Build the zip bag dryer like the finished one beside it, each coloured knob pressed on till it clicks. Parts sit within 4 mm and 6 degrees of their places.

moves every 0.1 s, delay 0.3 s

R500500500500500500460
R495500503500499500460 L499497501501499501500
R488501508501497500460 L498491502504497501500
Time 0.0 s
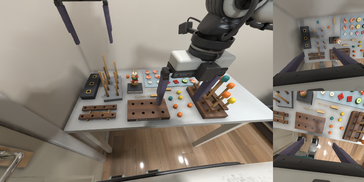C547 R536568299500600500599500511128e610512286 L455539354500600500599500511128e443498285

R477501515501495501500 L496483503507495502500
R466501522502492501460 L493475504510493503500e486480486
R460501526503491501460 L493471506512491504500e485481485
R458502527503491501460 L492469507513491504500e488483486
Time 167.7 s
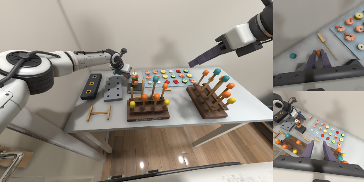C547 R561553337475582552590500543040e632528260 L483612392521584549592500460023e434534295

L500451500e500473497
R500500500 L501451499e500476496
L502452497499499500500e502475494
L504452492500498500500
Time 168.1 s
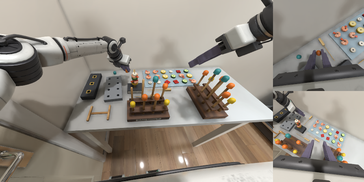C547 R561553337475582552590500543040e632528260 L483594392521584549592500460023e432524294

L510457484500496500500
L515464476500494500500
L519475468500491500500
L522485462499490500500e507465484
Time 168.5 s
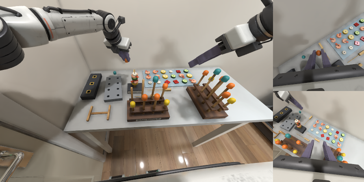C547 R561553337475582552590500543040e632528260 L485573388520584550593500463023e432511291

L524493459499489500500
L524499458499489500500
L523502458499489500500
L522501458499488500500e523477482
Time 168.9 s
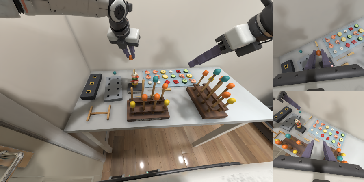C547 R561553337475582552590500543040e632528260 L495565372512584552597500478023e435496284

L516501455500488500500e522476479
L508501453500487500500e516476477
L496501453499487499500e508477476
L486501454499488499500e501478475
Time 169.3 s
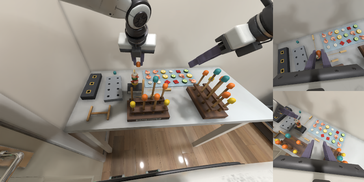C547 R561553337475582552590500543040e632528260 L504565353502584554600501495023e443485276

L480501455499489500500e496480476
L479502459499489500500e495483478
L485506473499492500500e498491487
L492510487499496500500e501498496
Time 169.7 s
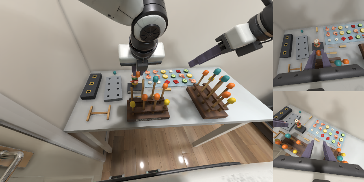C547 R561553337475582552590500543040e632528260 L499566332493584554599500514023e445475264

L497508496e502500500
L500503499
hold
hold
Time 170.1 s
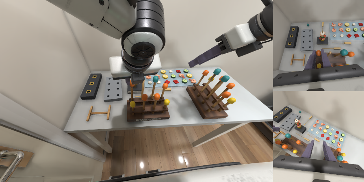C547 R561553337475582552590500543040e632528260 L494569324488584552598500521023e445472260

L499506501
L498511502
L498511501
L500507500
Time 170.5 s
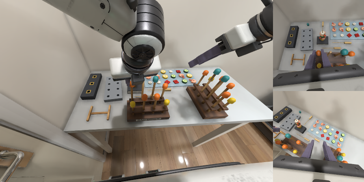C547 R561553337475582552590500543040e632528260 L494570324488585552598500521023e445472261

L500504500
hold
hold
hold
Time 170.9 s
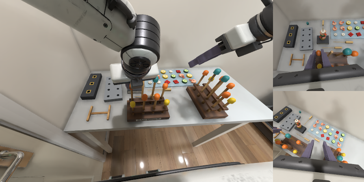C547 R561553337475582552590500543040e632528260 L494574325489585552598500521023e446473262

L500502500
L500505500
L500508500
L500508500
L500511499
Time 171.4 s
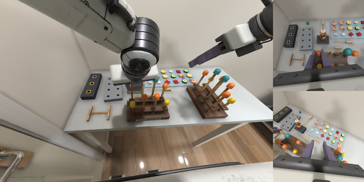C547 R561553337475582552590500543040e632528260 L494575325489585552598500521023e447474262

L499513499
hold
hold
L499509498
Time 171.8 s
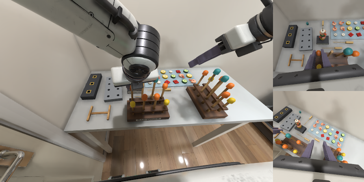C547 R561553337475582552590500543040e632528260 L494575325489583554598500521023e448474263

L498506498
L498503499
L499501499498500500517
L499500499
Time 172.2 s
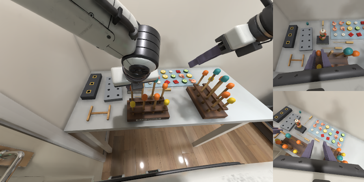C547 R561553337475582552590500543040e632528260 L494575325488584553598500521023e448474262

hold
hold
hold
hold
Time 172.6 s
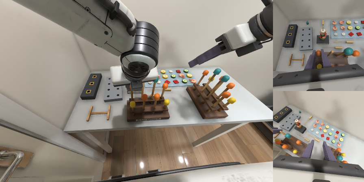C547 R561553337475582552590500543040e632528260 L494575325489584552598500521023e447474262

L500498500
L500490500e497496495
L500482504e494496494
L499484522501501500500e493503504
L497490542502503500500e494510516
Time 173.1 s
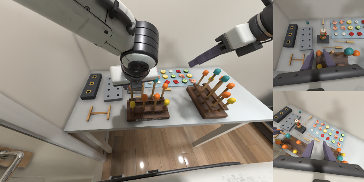C547 R561553337475582552590500543040e632528260 L493574324488585552598500521040e446473262

L496496551502503500500e496515522
L496499553502503500500e497519523
L495499553503504500500
L493498552503504500500e490526526
